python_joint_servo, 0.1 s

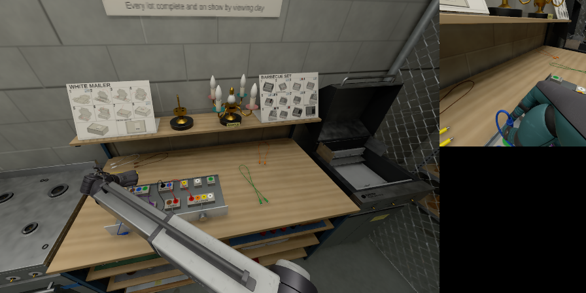R joints -48 89 265 -49 -85 135, 703 486 163, 54 17 -83, 30 -95 0, 0, tips 15 41 122, 15 64 122, 7 33 72, -8 29 65, -16 31 57. Torso joints 692. Base. Camera 38 153 825, 77 -18 -61, -23 -97 0
arm.servo_j([-0.835, 1.554, 0.265, -0.850, -1.476, 2.356])
arm.gripper.move(0.000)
arm.move_thumb(0.015, 0.041, 0.122)
arm.move_index(0.015, 0.064, 0.122)
arm.move_middle(0.007, 0.033, 0.072)
arm.move_ring(-0.008, 0.029, 0.065)
arm.move_little(-0.016, 0.031, 0.057)
torso.move(0.692)
base.move(0.000, 0.000, 0.000)

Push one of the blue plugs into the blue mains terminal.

arm.servo_j([-0.841, 1.500, 0.261, -0.850, -1.450, 2.402])
arm.gripper.move(0.001)
arm.move_thumb(0.017, 0.048, 0.120)
arm.move_index(0.017, 0.058, 0.121)
arm.move_middle(0.007, 0.033, 0.071)
arm.move_ring(-0.008, 0.030, 0.064)
arm.move_little(-0.016, 0.031, 0.059)
